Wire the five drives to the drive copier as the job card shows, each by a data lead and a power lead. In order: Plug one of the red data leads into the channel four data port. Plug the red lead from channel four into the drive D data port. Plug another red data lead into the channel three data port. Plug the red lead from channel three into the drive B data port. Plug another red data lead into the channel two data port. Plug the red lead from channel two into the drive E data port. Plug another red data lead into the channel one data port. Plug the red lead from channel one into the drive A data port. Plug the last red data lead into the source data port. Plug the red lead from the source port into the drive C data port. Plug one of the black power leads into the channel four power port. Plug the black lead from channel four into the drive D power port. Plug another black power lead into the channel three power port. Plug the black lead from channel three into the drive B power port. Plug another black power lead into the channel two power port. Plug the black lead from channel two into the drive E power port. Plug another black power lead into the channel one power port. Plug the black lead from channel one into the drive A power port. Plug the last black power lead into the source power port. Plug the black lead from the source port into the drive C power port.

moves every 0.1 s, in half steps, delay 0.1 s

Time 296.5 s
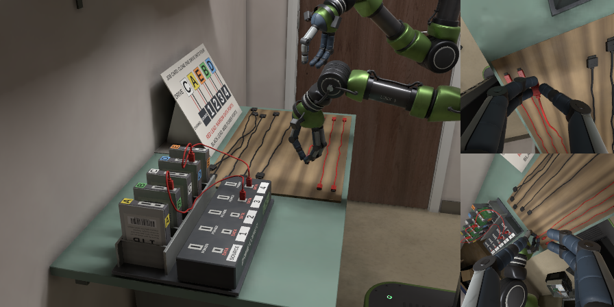C526 R558596593467593481571537559031t500475646i512524647m488524646e659600624 L552647557501600500424501565005t500511645i512492646m488487647e646601517

L492400568548514497500
L493408576557516496500
L493414579559518496500
L494418581562518496500
L495420576564516498500
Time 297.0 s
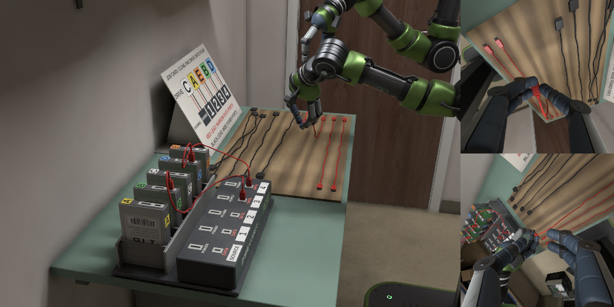C526 R558595593467593481571537559031t500475646i512524647m488524646e659600624 L551630571505595532430480569005t500511645i512492646m488487647e642601518

L495420574564516498500
L497424567561514498500
L497430558557512496500
L498442548548508497500
L500460531532504495500
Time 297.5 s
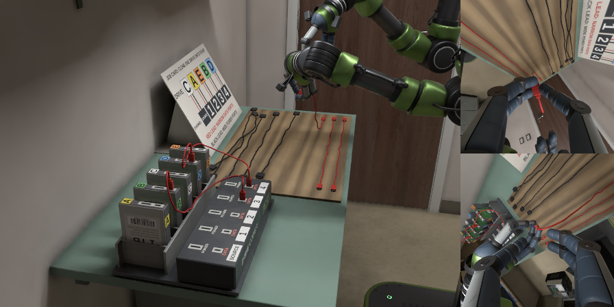C526 R558595593467593481571537559031t500475646i512524647m488524646e659600624 L550614586511574567436454562005t500511645i512492646m488487647e637601520

R504498501 L502478516518502498500
hold
hold
hold
hold
hold
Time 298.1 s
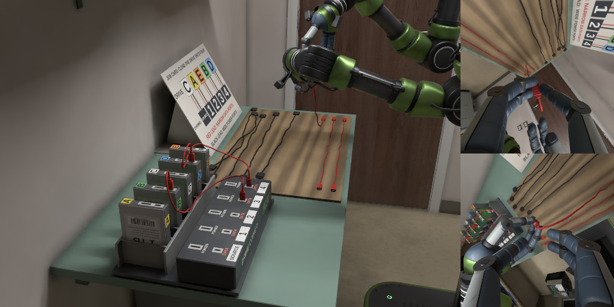C526 R559595593467593481571537559031t500475646i512524647m488524646e659601624 L550611589513565574437448557005t500511645i512492646m488487647e636601520

hold
L503502500
hold
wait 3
R497514497 L501498501
R493530496500500503500
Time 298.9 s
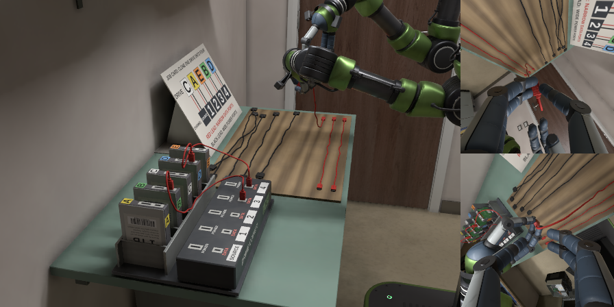C526 R559595593467593481571537559031t500475646i512524647m488524646e659601624 L550611589513565574437448557005t500511645i512492646m488487647e636601520

R490542493
R490546493
R489546494501502504500
R489546494
R489542494
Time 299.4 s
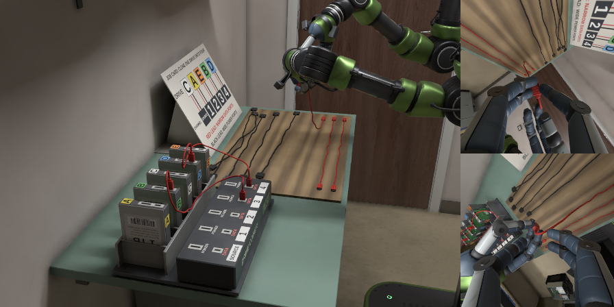C526 R556603592466592482571538559031t500475646i512524647m488524646e662601625 L550611589513565574437448557005t500511645i512492646m488487647e636601520

R491536494
R493526496
R497518497
hold
hold
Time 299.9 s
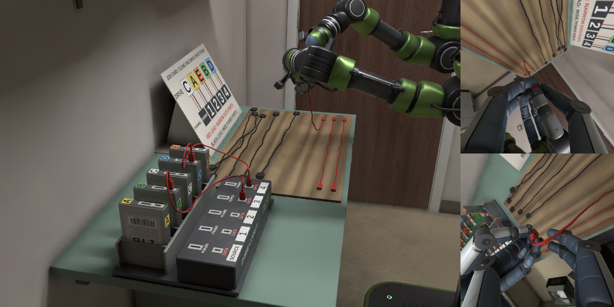C526 R554610591465592482571539559031t500475646i512524647m488524646e664601625 L550611589513565574437448557005t500511645i512492646m488487647e636601520

hold
hold
hold
hold
hold
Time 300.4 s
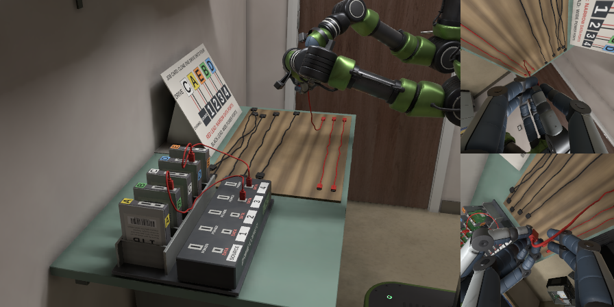C526 R554610591465592482571539559031t500475646i512524647m488524646e664601625 L550611589513565574437448557005t500511645i512492646m488487647e636601520

Rt500506500i500494500m500495500 Lt500499501i500500501m500503499
Lt500498501m500504498
Rt500506500i500494500m500495500 Lm500505498
Rt500506500i500494500m500495500 Lt500495500m500506498
Rt500506500i500494500m500495500 Lt500494498m500507498
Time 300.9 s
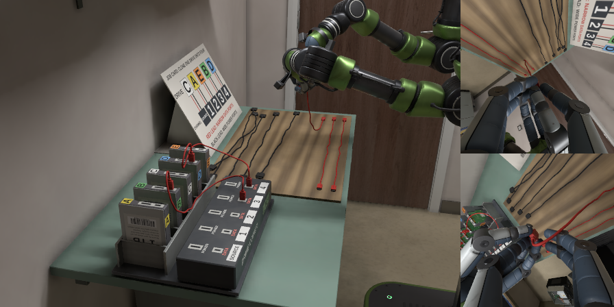C526 R554610591465592482571539559021t500481646i512519647m488519646e664601625 L550611589513565574437448557006t500512647i512492647m488487647e636601520

Rt500506500i500494500m500495500 Lt500494497
Rt500506500i500494500m500495500
Rt500506500i500494500m500495500
Rt500501500i500494500m500494500 Lt500500499m500503499
Rt500500499i500494499m500493499 Lt500500498i500500499m500502499
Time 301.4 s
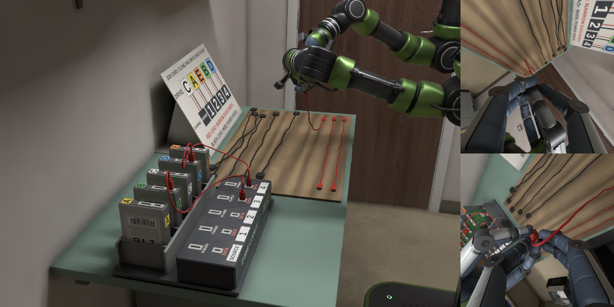C526 R554610591465592482571539559007t500488646i512510647m488515647e664601625 L550611589513565574437448557004t500511646i512492647m488487648e636601520

Ri500493499m500492499 Lt500500498
Ri500499499m500492498 Li500499499
Rm500491498 Lt500497499
Lt500495500i500498501
Rm500491498
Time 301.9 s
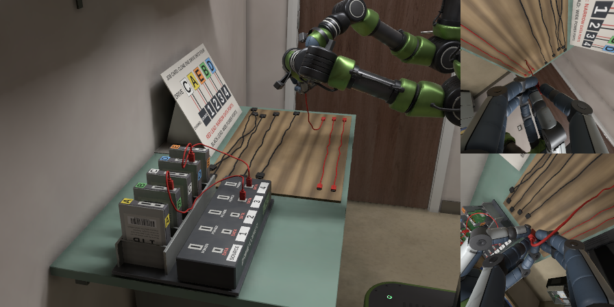C526 R554610591465592482571539559006t500486646i512506647m488512648e664601625 L549611589513565574437448557006t500513645i512492646m488487647e636601520

Rm500491498
Rm500490498 Lt500499500i500501500
L504500499t500500499i500501500m500501500
Rm500489497 L504498496t500501500i500499500m500499500
Rt500505498i500498499m500492496 L500500489t500502500i500497500m500497500
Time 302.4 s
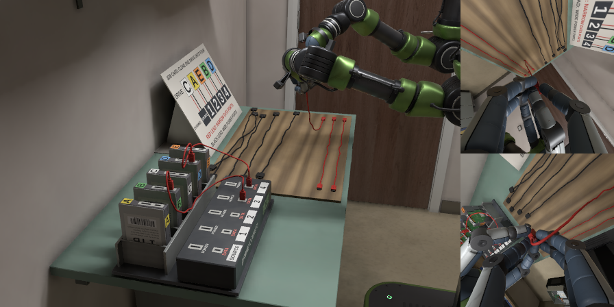C526 R554610591465592482571538559005t500486646i512507646m488510649e664601625 L549611589513566574437448557006t500512646i512491647m488487647e636601520

Rt500509496i500495498m500489495 L495500479t500503500i500496500m500495500
Rt500511496i500492497m500489495 L493502473t500504500i500495500m500493501
L490502468t500510499i500488500m500485500
L487502468t500517499i500481500m500477499
L487504468t500523499i500475500m500474499
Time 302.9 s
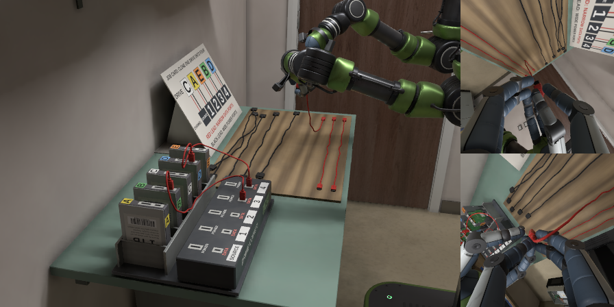C526 R554610591465592482571539559000t500490645i512507647m488501645e664601625 L548611585513565575437448557019t500519646i512485647m488481647e635601520

L488504469t500520500i500479500m500482500
L490504470t500512500m500492500
L493502479
hold
hold
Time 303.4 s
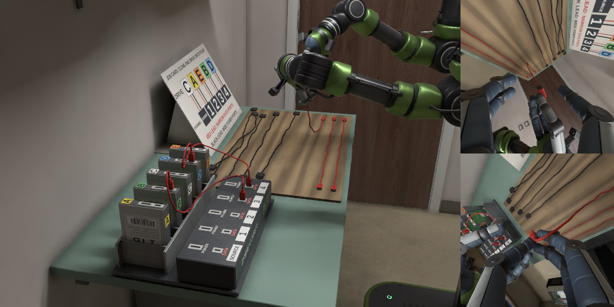C526 R554610591465592482571539559000t500490645i512507647m488500645e664601625 L545612579513565575437448557068t500543646i512458647m488457646e634601520

hold
L503498500
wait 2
R483502514513502490500 L502482469486506514500t500497500i500503500m500504500
R464504529527504481500t500517491i500484493m500490495 L503466439474512530500t500488500i500512500m500512500
R447502540536508471500t500529481i500474485m500480488 L502450412461516543500t500488500i500512500m500512500
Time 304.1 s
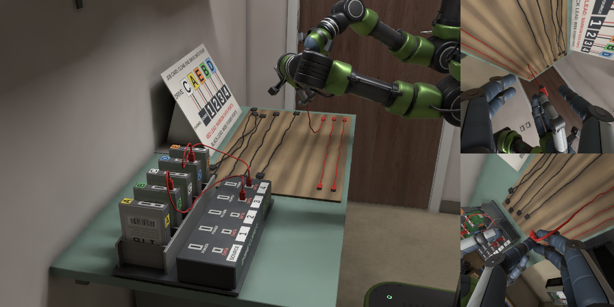C526 R553611592467593485572535560000t500490645i512507647m488500645e663601625 L545611576512568572439448560066t500542646i512459647m488459646e633601520

R443502545542512465500t500535474i500468480m500475483 L501446401457516547500t500488500i500512500m500512500
R444498549545516463500t500533476i500467479 L504442395451514547500t500496499i500503499m500503499
R448496550545520463500t500532477m500479485 L507440392450514546500t500482495i500513497m500513497
R454492547542522465500 L509442399452512540500t500495500i500505500m500504500
R462490542535520470500 L510450412458508535500t500499501m500503501
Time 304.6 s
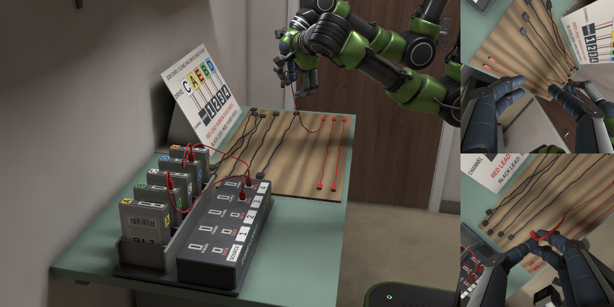C526 R541612603493598518583495556000t500493643i512507647m488494642e635595619 L545599554490589544465455582027t500521643i512477645m488477645e631601519

R476492530525514480500m500481486 L508466440472504523500t500493498i500506499m500506499
Lt500502501i500500501m500500501
R499496507 L504492490493502504500
L504496499i500497501
hold
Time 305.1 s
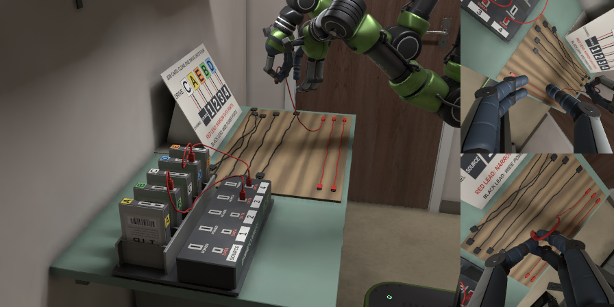C526 R538611607504596529585482550000t500493643i512507647m488494642e627591617 L545596546482592534471462588030t500523645i512477647m488477647e631601519

Rt500531478i500466478
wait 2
B500502500
B500508500
B500515500
B500524500
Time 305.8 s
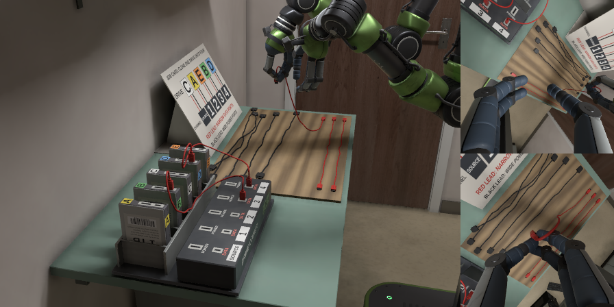C526 R537611606503596529585482550000t500493643i512507647m488493642e626591613 L545595544482593533471463588031t500525646i512476647m488476647e629601516

B500532501
B500539501
B500545501
B500551500
B500555500
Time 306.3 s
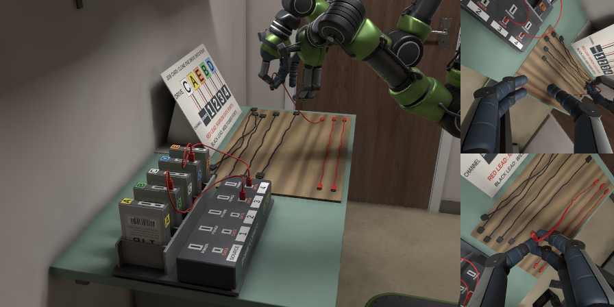C526 R533611589503596529585482550000t500493643i512507647m488493642e622591598 L540595527482593533471463588031t500525646i512476647m488476647e625601500

Rt500531479i500465477 B500559501
B500562501
B500564501
B500564501
B500564501
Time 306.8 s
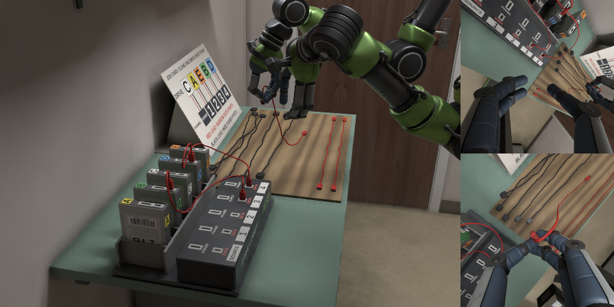C526 R523611554503596529585482550000t500493643i512507647m488493642e611591561 L530595493482593533471463588031t500525646i512476647m488476647e615601463

B500562500
B500559500
B499556501
B499551501
B500546501
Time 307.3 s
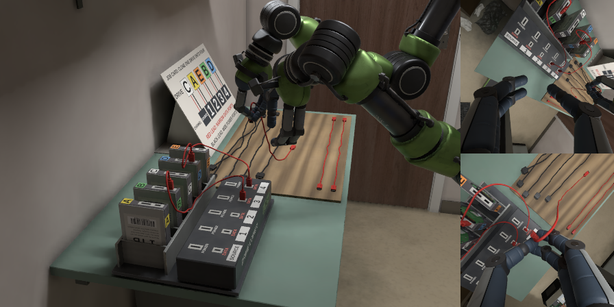C526 R515611525503596529584482550000t500493643i512507647m488493642e604591536 L522596464482593533471463588031t500525646i512476647m488476647e608601438

B500539501
B500533500
B500525500
Rt500530480i500465476 B500517500
B500508500
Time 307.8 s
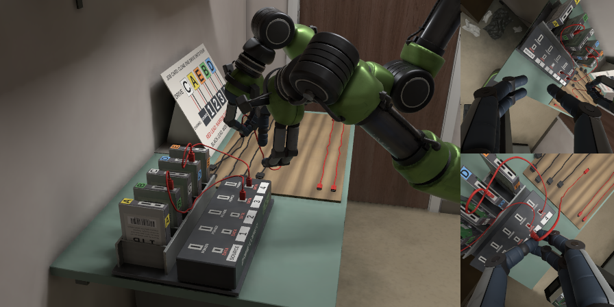C526 R509611505503596529584482550000t500493643i512507647m488493642e599591515 L517596444482593533470463588031t500525646i512476647m488476647e603601417

hold
hold
hold
hold
hold
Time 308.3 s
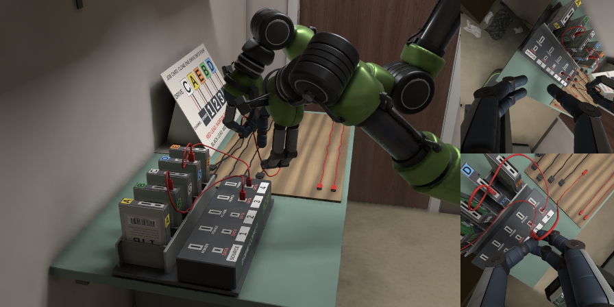C526 R509611505503596529584482550000t500493643i512507647m488493642e599591515 L517595444481593533470463588031t500525646i512476647m488476647e602601417

hold
hold
hold
R495480473499500504500
R488468444497498506500
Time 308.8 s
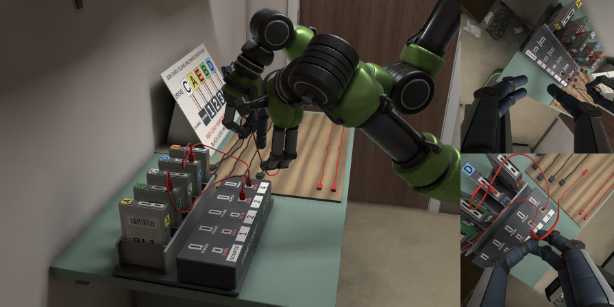C526 R509611504503596529584482551000t500493643i512507647m488493642e598591515 L517596443482593533470463588031t500525646i512476647m488476647e602601417

R482490421i500464475
R481532422
R486580442501500499500
R491610466501502496500
R497628486
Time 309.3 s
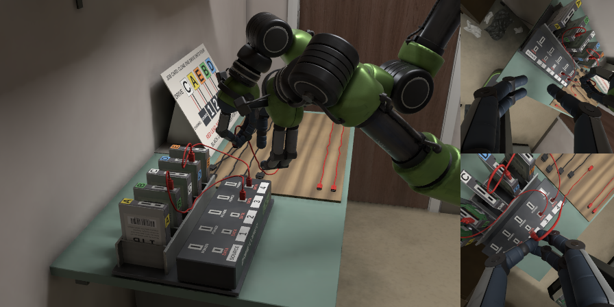C526 R505615491502596529584483551000t500493643i512507647m488493642e596589509 L517596443482593533470463588031t500525646i512476647m488476647e602601417

R501634496
R503630500
R504618501
R504598501
R504578501
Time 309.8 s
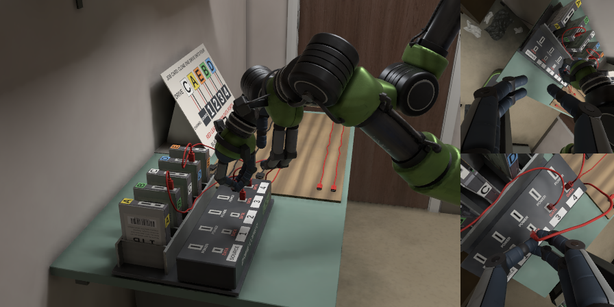C526 R504639489504596529584482550000t500493643i512507647m488493642e599591510 L517595443481593533470463588031t500525646i512476647m488476647e602601417

R503550503t500532476i500468480
hold
hold
hold
hold
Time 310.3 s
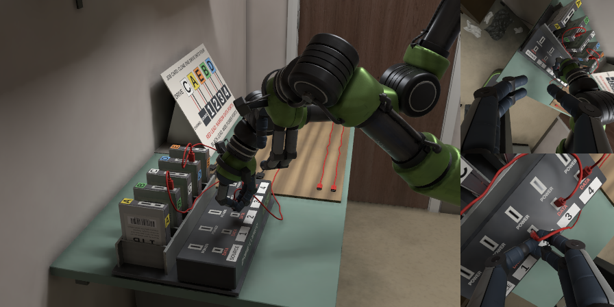C526 R505649490503596529584482550000t500493643i512507647m488493642e600591511 L517595443482593533470463588031t500525646i512476647m488476647e602601417

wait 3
R501498501 L503498503
L504496504
hold
R503498503
hold
hold
R501498501
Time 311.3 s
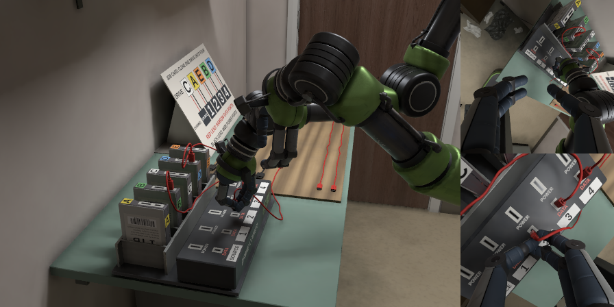C526 R505649490503596529584482550000t500493643i512507647m488493642e600591511 L517595443482593533470463588031t500525646i512476647m488476647e602601417

R503500503497498500500
R504502504493498502500
R504506507489498503500
R504508507486498506500
R504510507487498504500
R503510506492498503500
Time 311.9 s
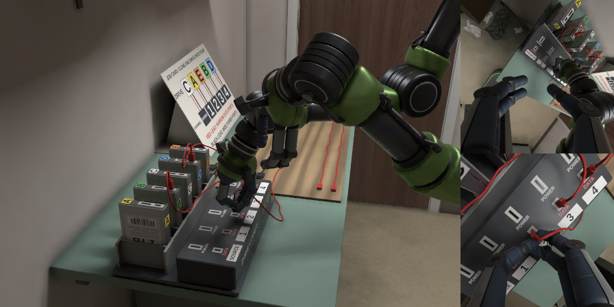C526 R505650490502597524584486552000t500493643i512507647m488493642e601592512 L517595443482593533470463588031t500525646i512476647m488476647e602601417

R503508503
R503508503
R503508500
hold
hold
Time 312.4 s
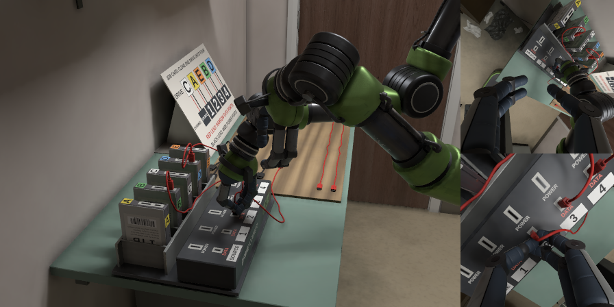C526 R505652491500598520584489553000t500494642i512507647m488493642e603593513 L517595443482593533470463588031t500525646i512476647m488476647e602601417

hold
L501500501
R504504501
R504508501
R504510501
R504514501
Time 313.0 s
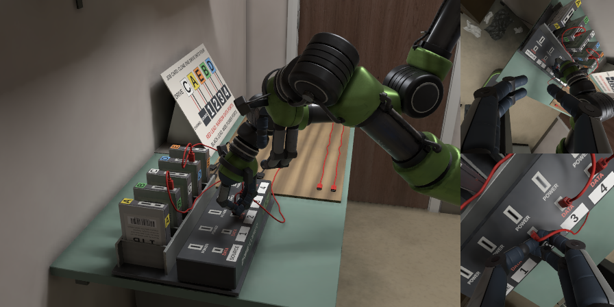C526 R505652491500598520584489553000t500494642i512508647m488493642e603593513 L517595443481593533470463588031t500525646i512476647m488476647e602601417

R504516501
R504518501
R503520503
R504522504
R504522504t500529479
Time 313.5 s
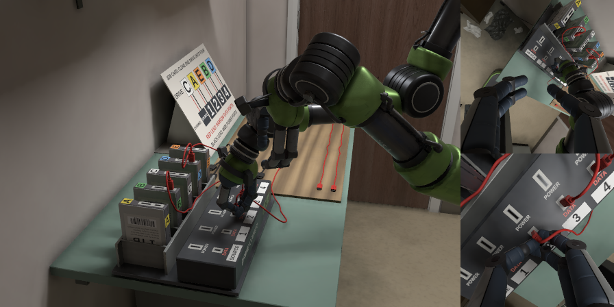C526 R505654490499598521584489553000t500496641i512509647m488492641e602593513 L517595443481593533470463588031t500525646i512476647m488476647e602601417

hold
R504516504
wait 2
R506508506
R506502506
R506498506
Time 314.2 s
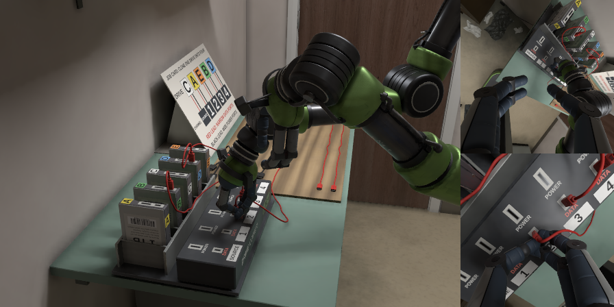C526 R505655490499598521584489553000t500496640i512509647m488491640e602592513 L517595443481593533470463588031t500525646i512476647m488476647e602601417

R506492506
hold
R506492503
hold
hold
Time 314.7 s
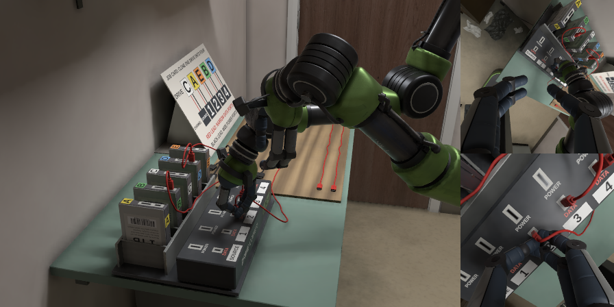C526 R505654490500598520584489554000t500495641i512509647m488491640e603593513 L517595443482593533470463588031t500525646i512476647m488476647e602601417

hold
hold
L506498503
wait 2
R504496504t500525483i500471483m500489492
Rt500506496i500491493m500509501
R504498504t500480504i500515499m500532506
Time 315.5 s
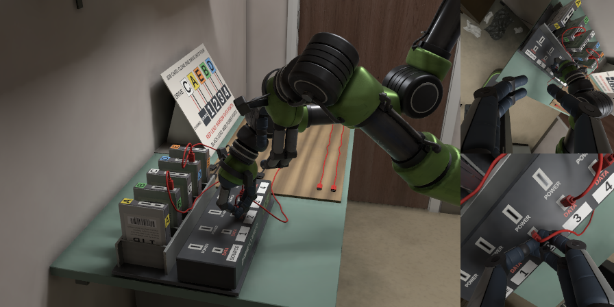C526 R505654491500598520584489554000t500495641i512509647m488492641e603593513 L517595443482593533470463588031t500525646i512476647m488476647e603601417

Rt500471505i500524500m500538506 L504498501
Ri500526500
R503496500t500485501i500515500m500519501
R503488500t500491500i500505500m500508500
R503478500t500494500
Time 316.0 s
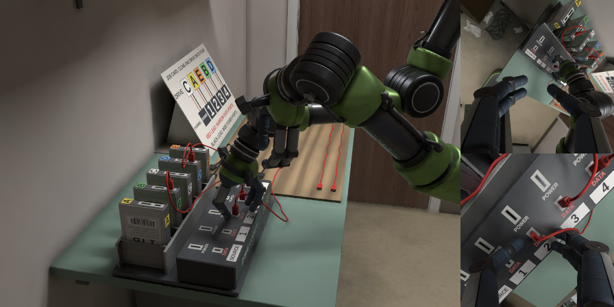C526 R505654491500598520584489553047t500468645i512534646m488531646e603593513 L517595443481593533470463588031t500525646i512476647m488476647e603601417

R501466501t500497500i500499500
R503456500t500501500
R503432500
R503402500
R501376501
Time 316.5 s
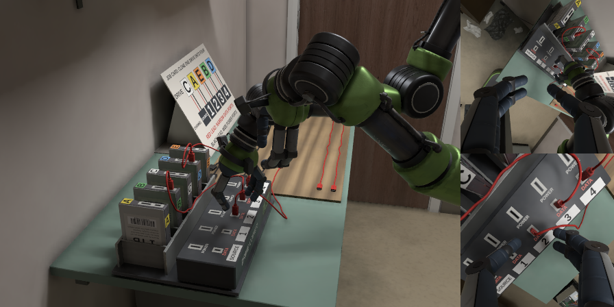C526 R505643491500598520584489553050t500466645i512533647m488533646e603593513 L517595443482593533470463588031t500525646i512476647m488476647e602601417

R501364501
R503358508499500499500
R509360520
R518372545496504496500
R526392573494506492500
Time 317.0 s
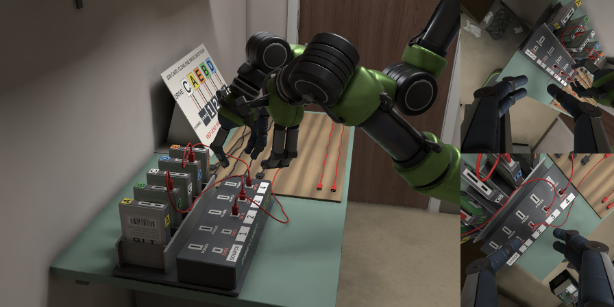C526 R505618492500598519584489554050t500466645i512533646m488533646e599591513 L517595443482593533470463588031t500525646i512476647m488476647e602601417

R534432603493508487500
R540472623493510482500
R544508632493510482500
R544530632493512482500
R546546631491512483500
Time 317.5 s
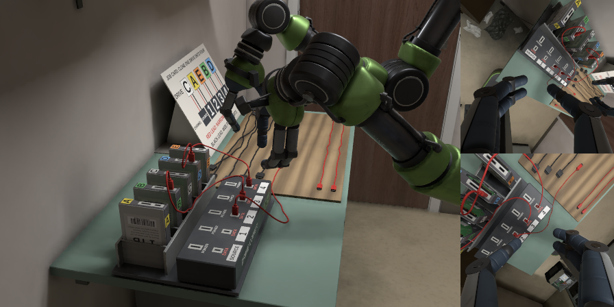C526 R513609516511598513586484549050t500466645i512533646m488533646e599592522 L517595443482593533470463588031t500525646i512476647m488476647e602601417

R546554628493512485500
R547558627493512487500
R547560624493512490500
R548564622494512494500
R548564622494514497500
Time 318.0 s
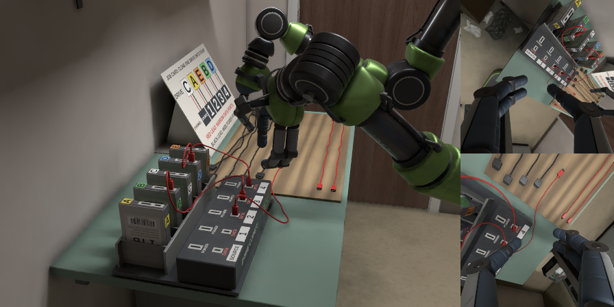C526 R522620539520598507588479543050t500466645i512533646m488533646e604594529 L517595443482593533470463588031t500525646i512476647m488476647e602601417

R550564621496514501500
R551564620496516504500
R553564618497516506500
R554564619499516507500
R554564619500516511500
